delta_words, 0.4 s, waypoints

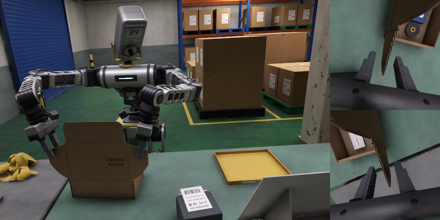R -424 385 782, 26 97 -2, -17 2 -99, 35. L -103 385 747, -25 97 4, 9 -2 100, 35. Base. Camera 587, -2 30 95, 100 5 0

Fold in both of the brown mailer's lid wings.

R right 0 tipaway 0 close 35 L tipaway 0 close 35 B500500500
